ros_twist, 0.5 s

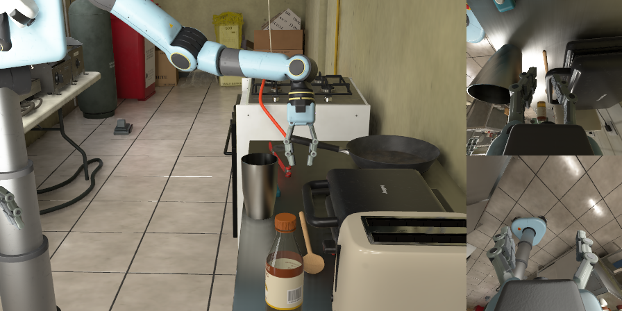R 516 -241 199, 0 0 -100, 0 -100 0, 104. L 520 530 134, 23 -23 -95, 78 62 4, 30. Camera 1409 -477 622, -71 62 -33, 66 75 -1

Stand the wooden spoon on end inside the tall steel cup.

right_twist: {linear: {x: 0.000, y: 0.000, z: 0.000}, angular: {x: 0.00, y: 0.00, z: 0.00}}
right_gripper: {position: 0.104}
left_twist: {linear: {x: 0.004, y: -0.003, z: -0.038}, angular: {x: -0.05, y: 0.04, z: 0.26}}
left_gripper: {position: 0.030}
